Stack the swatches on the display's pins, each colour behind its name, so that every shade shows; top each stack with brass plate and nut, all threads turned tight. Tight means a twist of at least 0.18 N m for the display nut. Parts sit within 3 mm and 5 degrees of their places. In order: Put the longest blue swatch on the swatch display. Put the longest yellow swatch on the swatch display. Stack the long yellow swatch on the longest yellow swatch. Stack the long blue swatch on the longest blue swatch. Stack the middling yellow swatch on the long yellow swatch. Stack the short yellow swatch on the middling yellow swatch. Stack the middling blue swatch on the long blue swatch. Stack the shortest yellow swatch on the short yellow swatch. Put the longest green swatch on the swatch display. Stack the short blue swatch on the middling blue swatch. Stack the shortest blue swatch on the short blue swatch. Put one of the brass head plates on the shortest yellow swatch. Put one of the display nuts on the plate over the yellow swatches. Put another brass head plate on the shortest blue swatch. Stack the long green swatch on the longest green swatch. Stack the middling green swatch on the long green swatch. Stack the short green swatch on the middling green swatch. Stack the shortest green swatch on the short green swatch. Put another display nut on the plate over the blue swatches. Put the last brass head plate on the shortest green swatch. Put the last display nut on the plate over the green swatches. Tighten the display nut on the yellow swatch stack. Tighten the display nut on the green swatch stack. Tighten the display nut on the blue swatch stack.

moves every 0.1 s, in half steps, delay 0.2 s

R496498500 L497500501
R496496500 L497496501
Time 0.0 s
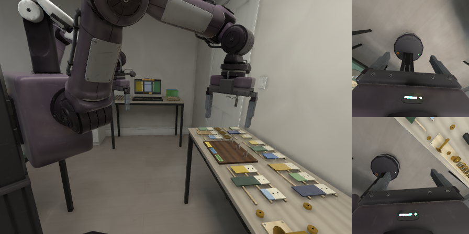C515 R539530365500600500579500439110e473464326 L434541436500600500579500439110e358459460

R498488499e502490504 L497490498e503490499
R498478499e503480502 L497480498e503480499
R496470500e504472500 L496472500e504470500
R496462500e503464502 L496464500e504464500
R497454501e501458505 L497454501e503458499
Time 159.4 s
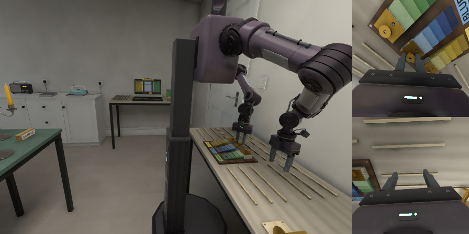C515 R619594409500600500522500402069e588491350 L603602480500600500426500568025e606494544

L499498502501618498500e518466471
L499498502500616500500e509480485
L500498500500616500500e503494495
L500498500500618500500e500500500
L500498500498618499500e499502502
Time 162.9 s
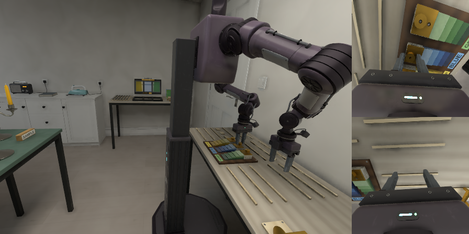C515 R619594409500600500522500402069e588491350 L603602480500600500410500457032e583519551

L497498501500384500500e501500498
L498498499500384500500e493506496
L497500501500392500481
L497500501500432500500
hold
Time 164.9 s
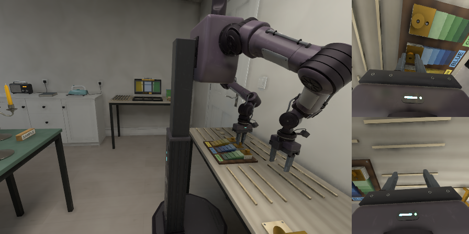C515 R619594409500600500522500402069e588491350 L603602480500600500401500485023e591511551

L499498502500616500500e535464489
L499498502500618500500
L499498502501618498500
L499498502498616499500
L499498502498616499500e530456478
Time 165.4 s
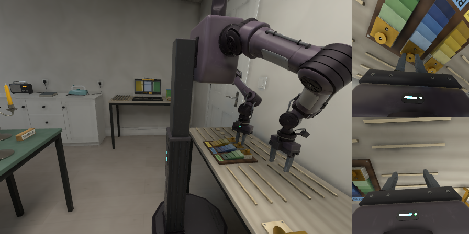C515 R619594409500600500522500402069e588491350 L603602480500600500443500582023e600502548

L500498500501618498500
L500498500501618498500
L500498500500616500500
L500498500500616500500
L500498500498616499500e517466475
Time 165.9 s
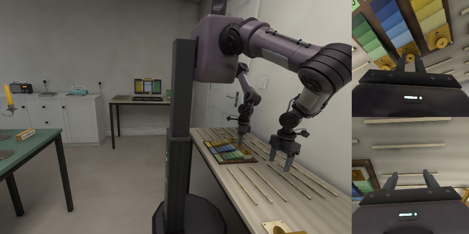C515 R619594409500600500522500402069e588491350 L603602480500600500549500587023e608491542

L500498500498618499500e508482486
L500498500500618500500e502496497
L500498500500618500500e500500500
L500498500498616499510e500500500
L500498500500616500509e499502502
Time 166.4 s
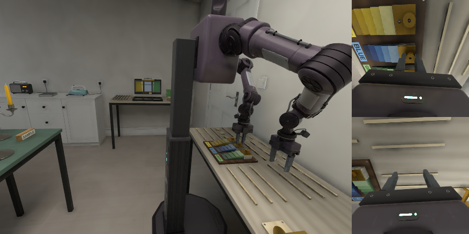C515 R619594409500600500522500402069e588491350 L603602480500600500600500495023e611484537

L498498499500600500500
L498498499498518499500
L497498501500430500500
L496498502500390500500
L496498502500384500500
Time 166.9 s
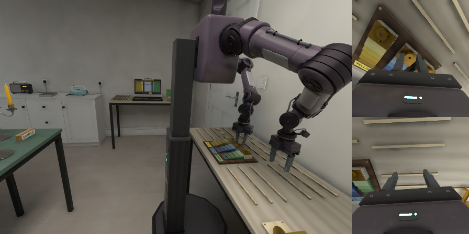C515 R619594409500600500522500402069e588491350 L603602480500600500580500440032e612484536

L498500503500384500500
L499500502500382500500
L497500501498382499500
L497500501498384499500
L497500501500382500500
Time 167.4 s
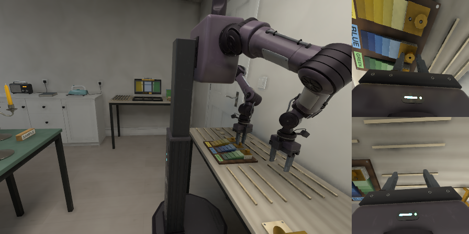C515 R619594409500600500522500402069e588491350 L603602480500600500590500544032e605495545

L499500502500382500500e477530507
L499500502501384498500
L497500501500384500500
L497500501500382500500
L499498502500384500500
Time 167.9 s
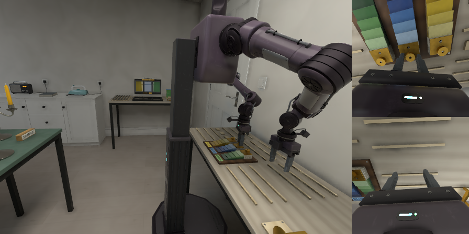C515 R619594409500600500522500402069e588491350 L603602480500600500500500600032e597505549

L497498501500384500500
L496500502500384500500
L499500502500382500500e473526498
L499500502500382500500
L497500501500384500500
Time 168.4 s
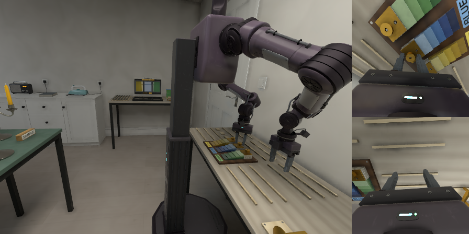C515 R619594409500600500522500402069e588491350 L603602480500600500410500544032e588515551

L497500501500384500500
L497498501501384498500e487512494
L497498501500382500500e499502497
L500498500500382500500e501500498
L499500502500384500500e493506496
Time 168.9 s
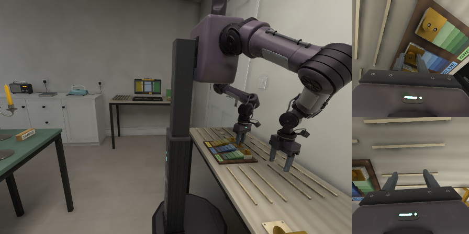C515 R619594409500600500522500402069e588491350 L603602480500600500421500439032e581521550

L497500501500384500500
L496500502500392500481
L497500501500432500500
hold
hold
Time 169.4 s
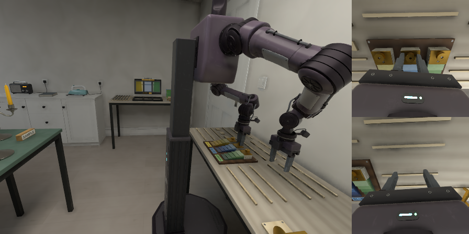C515 R619594409500600500522500402069e588491350 L603602480500600500513500401032e576524549

hold
L499498502
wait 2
L499498502498548499500
L499498502498598499500
L497498501501616498500e542470507
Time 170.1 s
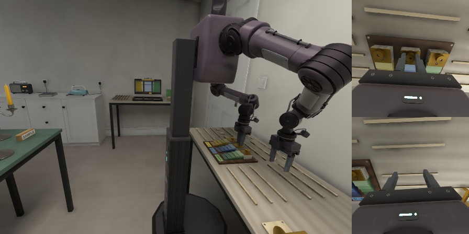C515 R619594409500600500522500402069e588491350 L603602480500600500517500401024e575525549

L497498501501618498500
L499498502500616500500
L499498502500616500500
L499498502501618498500
L499498502501618498500
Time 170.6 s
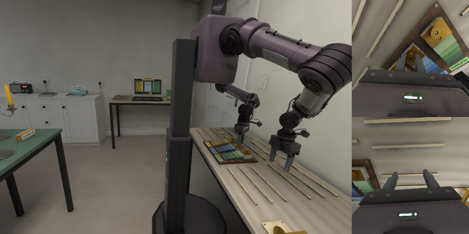C515 R619594409500600500522500402069e588491350 L603602480500600500424500435023e585518551

L499498502500616500500e538464495
L499498502500616500500
L499498502501616498500
L499498502501618498500
L499498502500618500500
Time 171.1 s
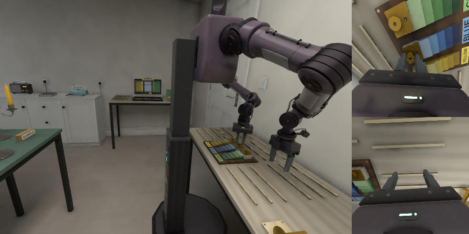C515 R619594409500600500522500402069e588491350 L603602480500600500408500539023e594509550

L499498502500616500500e534460486
L499496502500618500500
L500496500498618499500
L500496500498616499500
L500496500499616497500
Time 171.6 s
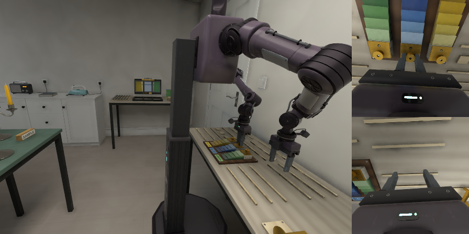C515 R619594409500600500522500402069e588491350 L603602480499600500495500600023e602499547

L500496500498618499500e528454470
L500496500500618500500
L500496500500616500500
L500496500500616500500e514472478
L500496500500618500500e505490491
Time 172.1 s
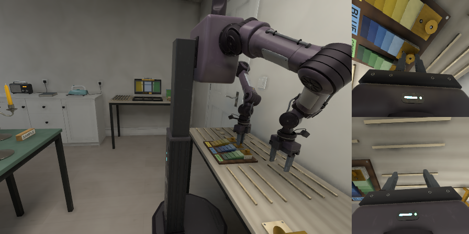C515 R619594409500600500522500402069e588491350 L603602480500600500588500548023e610488539

L500496500498618499510e502494497
L500496500498616499509e501496498
L498496499500600500500
L498496499500518500500e499504502
L496498502500430500500
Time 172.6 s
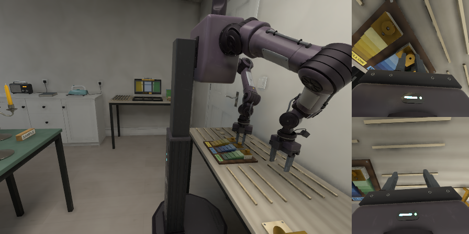C515 R619594409500600500522500402069e588491350 L603602480500600500582500443023e612484536

L495500504500390500500
L498500503500384500500
L499500502500382500500
L497500501500384500500
L497500501501384498500
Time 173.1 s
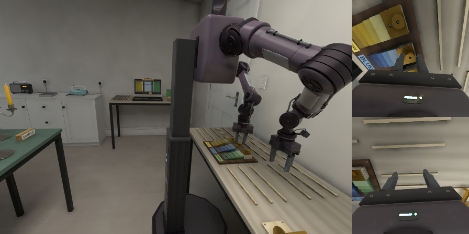C515 R619594409500600500522500402069e588491350 L603602480500600500600500490032e608491542

L497500501501384498500
L497498501498382499500
L499500502498382499500e476528513
L499500502500382500500
L499498502500382500500
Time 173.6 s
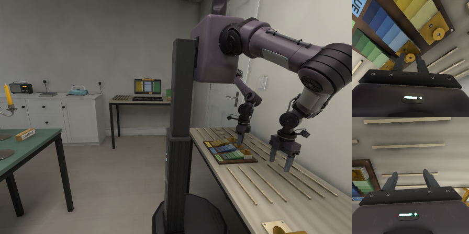C515 R619594409500600500522500402069e588491350 L603602480500600500553500585032e600502548

L497498501500384500500
L497500501500384500500
L497500501500384500500
L498500503500384500500e474528500
L499500502500384500500
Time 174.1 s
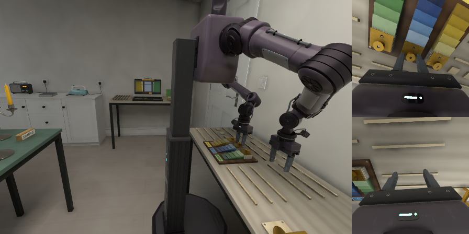C515 R619594409500600500522500402069e588491350 L603602480500600500447500585032e592511551

L497498501500382500500
L497498501500382500500
L499500502500384500500
L497500501500384500500e476520493
L497498501500384500500e496504495
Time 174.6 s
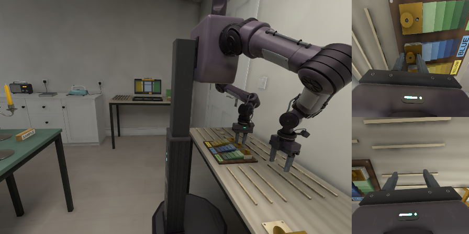C515 R619594409500600500522500402069e588491350 L603602480500600500401500489032e583519551

L497498501500382500500e504498498
L499500502500384500500e498502496
L497500501500384500500
L497498501500390500481
L496498502500432500500
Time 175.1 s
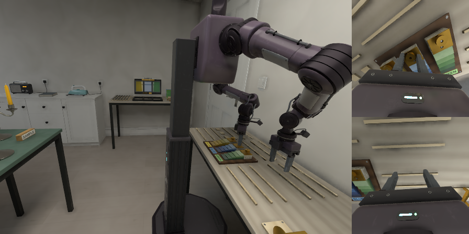C515 R619594409500600500522500402069e588491350 L603602480500600500465500406032e580522550

L499500502500478500500
hold
hold
hold
hold
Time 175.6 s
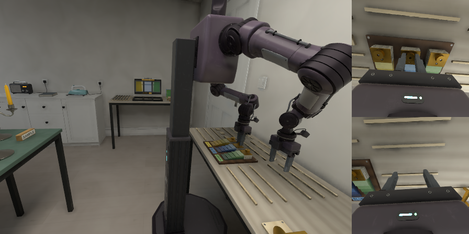C515 R619594409500600500522500402069e588491350 L603602480500600500517500401024e575525549

hold
L499498502500548500500e522484506
L499498502500598500500
L499498502500616500500
L499498502500616500500
L499498502498618499500
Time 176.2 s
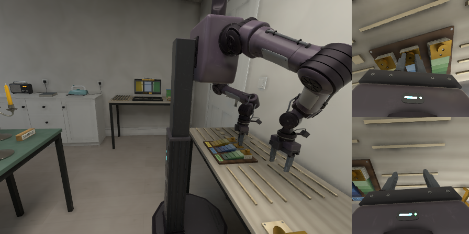C515 R619594409500600500522500402069e588491350 L603602480500600500470500405023e579522550

L499498502498618499500e538468502
L499498502500616500500
L499498502500618500500
L499498502500618500500
L499498502500618500500e536464494
